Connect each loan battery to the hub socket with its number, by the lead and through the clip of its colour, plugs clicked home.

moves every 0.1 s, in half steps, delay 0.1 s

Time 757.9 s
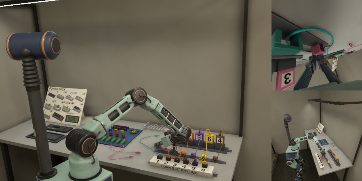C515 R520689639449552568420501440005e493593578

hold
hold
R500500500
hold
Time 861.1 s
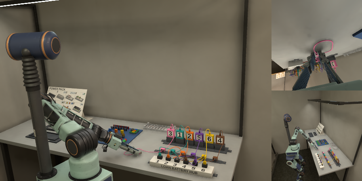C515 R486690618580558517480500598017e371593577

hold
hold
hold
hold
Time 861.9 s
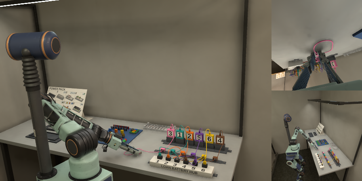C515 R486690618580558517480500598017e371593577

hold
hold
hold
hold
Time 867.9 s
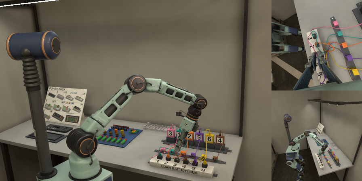C515 R545668580458591499546522586006e494574561

hold
hold
hold
hold
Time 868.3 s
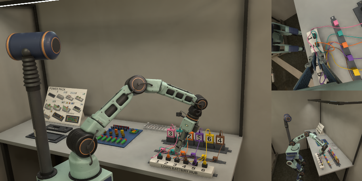C515 R545668579459591499546521586006e494574561

hold
hold
R500506500
R500514500500498500500
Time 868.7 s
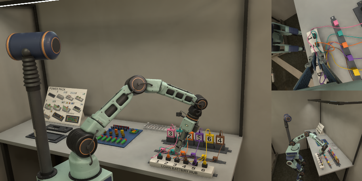C515 R545668579459591499546521586006e494574561

R502520501
R502520501
R500514503
R500508503
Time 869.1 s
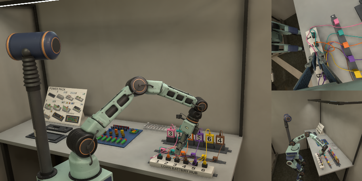C515 R545672580458591499545522587006e495576562

R500506503
R502506501
R502502501
R502502504
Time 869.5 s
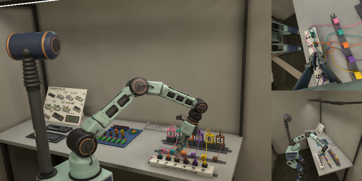C515 R545673580458591499545522587006e496577562

R502502504
R500502503
R499502502
R496502502
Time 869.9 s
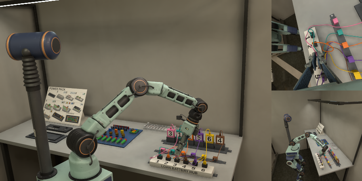C515 R546673581459591499545522587006e496577562

R495500503
R496500502503500500500
R497502497512500505500
R500502494521500510500e521506476
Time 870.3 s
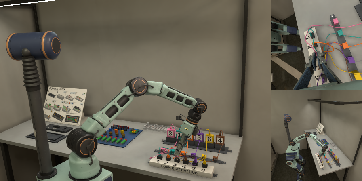C515 R545673581459591500545520587006e496576561

R501504493526500512500
R502506491526500512500
R502506491526500512500
R502506491525500511500
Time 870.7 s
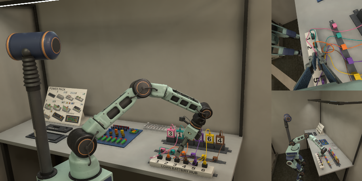C515 R546674579451585517544507590006e502579553

R500506494520500504500
R497506495514500496500
R497504497508500494500
hold
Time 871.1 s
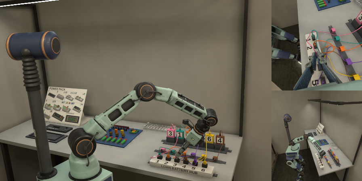C515 R546674577450582529544495590006e504577549

hold
R499504502499500502500
hold
hold
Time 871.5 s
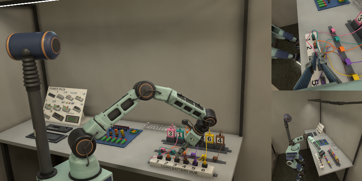C515 R546674577450582529544495590006e504577549

hold
hold
hold
hold
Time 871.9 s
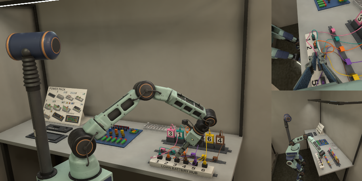C515 R546674577450582529544495590006e504577549

hold
hold
hold
hold
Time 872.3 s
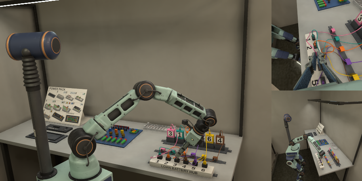C515 R546674577450582529544495590006e504577549

hold
hold
hold
hold
